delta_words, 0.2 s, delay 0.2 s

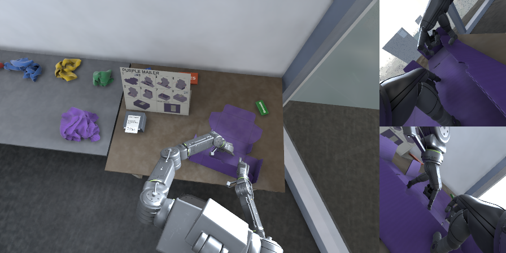R 280 1327 251, 5 94 34, 15 -34 93, 32, tips 13 9 91, 13 69 91, 5 37 63, -8 34 56, -18 33 50. L 216 1364 338, -1 100 1, -96 -1 29, 62, tips 12 11 102, 13 -91 103, 5 -37 62, -8 -34 56, -18 -33 50. Base. Camera 1374, -1 94 35, 100 1 0

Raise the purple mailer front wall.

R right 7 up 19 away 3 tipaway 0 close 3t499502499i500501500m500500500r500501499l500500500 L left 2 down 11 near 3 tipaway 0 close 15t502495501i503498499m500500500l500500499 B500500500
